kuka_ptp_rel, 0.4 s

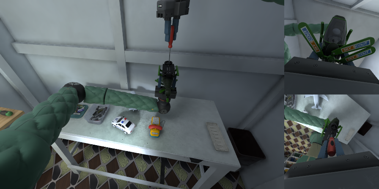R joints 114 29 -85 104 113 -104 -142, 669 -17 569, 2 -7 -100, 63 -77 6, 22. L joints 73 26 -100 106 -111 -102 96, 650 -29 398, 0 1 100, -1 100 -1, 57. Torso joints 669. Base. Head 9 39. Camera 149 14 689, 76 13 -64, 16 -99 0

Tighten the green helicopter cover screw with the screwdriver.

R: PTP_REL {A1 -0.08, A2 -0.07, A3 -0.37, A4 -0.39, A5 0.46, A6 -0.03, A7 2.62}
R: GRIP(0.0)
L: GRIP(47.2)
